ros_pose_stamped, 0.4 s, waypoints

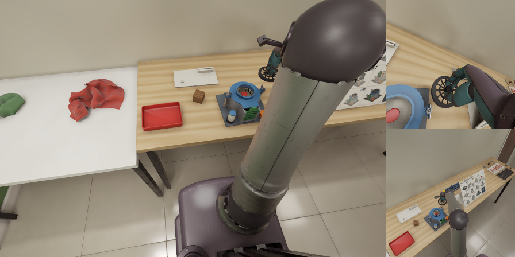R 550 -250 148, 1 0 -100, 92 -38 1, 12, tips 15 32 124, 24 59 125, 6 59 125, -10 43 56, -22 42 51. Base. Camera 9 144 646, 51 -7 -86, -13 -99 0
pose: {position: {x: 0.5500, y: -0.2503, z: 0.1483}, orientation: {x: 0.831, y: 0.556, z: 0.001, w: 0.004}}
gripper: {position: 0.0124}
thumb: {thumb_x: 0.0146, thumb_y: 0.0319, thumb_z: 0.1241}
index: {index_x: 0.0236, index_y: 0.0594, index_z: 0.1254}
middle: {middle_x: 0.0060, middle_y: 0.0592, middle_z: 0.1250}
ring: {ring_x: -0.0102, ring_y: 0.0432, ring_z: 0.0558}
little: {little_x: -0.0221, little_y: 0.0419, little_z: 0.0507}
base: {forward: 0.0000, left: 0.0000, turn_left: 0.000}

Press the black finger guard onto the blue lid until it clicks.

pose: {position: {x: 0.5055, y: -0.1572, z: 0.1463}, orientation: {x: 0.793, y: 0.610, z: 0.005, w: 0.000}}
gripper: {position: 0.0000}
thumb: {thumb_x: 0.0154, thumb_y: 0.0400, thumb_z: 0.1221}
index: {index_x: 0.0225, index_y: 0.0552, index_z: 0.1241}
middle: {middle_x: 0.0061, middle_y: 0.0552, middle_z: 0.1240}
ring: {ring_x: -0.0103, ring_y: 0.0435, ring_z: 0.0557}
little: {little_x: -0.0217, little_y: 0.0419, little_z: 0.0506}
